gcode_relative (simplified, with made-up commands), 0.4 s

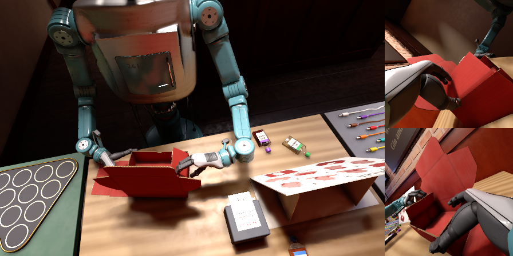R 414 -88 72, -6 97 -23, 98 10 15, 96, tips 15 -17 120, 21 97 125, 6 101 125. L 493 111 111, 22 -68 -70, -5 71 -70, 52, tips 15 -13 124, 21 -80 125, 4 -81 125. Base. Camera 785 152 808, -57 0 -82, 8 100 -6

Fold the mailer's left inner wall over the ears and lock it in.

T2 G91 G1 X-0.9 Y-3.9 Z-3.5 A0.9 B-0.7 C-0.2 S56.5
T2 M100 (index) 0.0 -1.0 -0.2
